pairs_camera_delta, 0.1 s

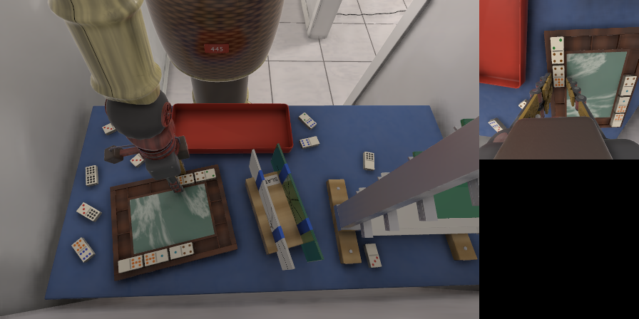R -150 46 606, -4 42 91, 25 88 -40, 32. Base. Camera 1374, 4 -41 -91

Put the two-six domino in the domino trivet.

position x=+0 y=-2 z=-4 rotation rx=-0.1 ry=+0.1 rz=+0.1 grip=+7 | base forward=+0 left=+0 turn_left=+0.0
